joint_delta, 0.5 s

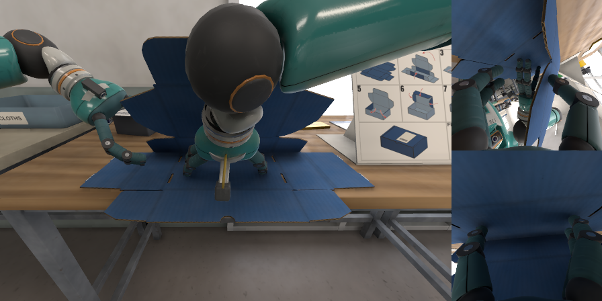R joints 98 36 -91 117 35 -87 23, 486 -5 20, 63 2 -78, 2 100 4, 126, tips 0 -76 145, 12 75 146, -12 74 147. L joints 56 52 -23 90 -74 80 -12, 504 132 75, -10 -78 -61, 76 -46 46, 73, tips 0 44 145, 12 -46 147, -12 -46 147. Torso joints 418. Base. Head -1 26. Camera 192 -2 200, 90 -1 -44, -2 -100 0

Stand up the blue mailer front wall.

R495503496497496512498492t500506502i500495502m500500500 L501493510493497512498496t500496500i500503500m500503500 T499 B500500500
